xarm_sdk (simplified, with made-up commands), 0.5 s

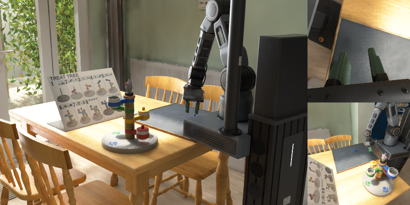R 307 30 122, -23 33 -92, 81 59 1, 36. Base. Camera -903 1136 592, 78 -57 -25, -59 -81 0
arm.set_servo_cartesian([306.9, 30.1, 122.5, 179.2, -23.8, 126.2])
arm.set_gripper_position(322)
base.move(0.0, 0.0, 0.0)

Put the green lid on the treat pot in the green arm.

arm.set_servo_cartesian([271.6, -60.7, 79.7, 179.6, -26.3, 144.6])
base.move(0.1, 0.1, 0.0)
